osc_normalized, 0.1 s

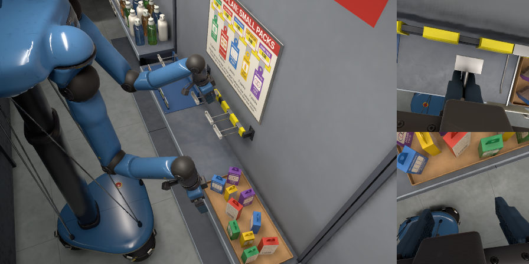R 377 -459 987, 29 -3 -96, -10 -99 0, 94. L 570 -53 1061, 33 2 -94, 5 -100 0, 8. Base. Camera 141 -951 1988, 26 60 -76, 94 -35 4

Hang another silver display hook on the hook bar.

[0.000, 0.000, 0.000, 0.000, 0.000, 0.000, -1.00, 0.043, 0.001, 0.004, 0.005, 0.005, 0.000, 1.00, 0.000, 0.000, 0.000]
